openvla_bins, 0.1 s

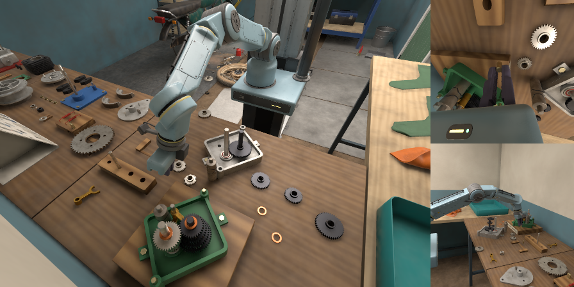R -127 67 549, -19 76 63, 30 -56 77, 9. Base. Camera 538, -3 -69 -72

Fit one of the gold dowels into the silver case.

144 119 125 132 122 120 1 128 128 128
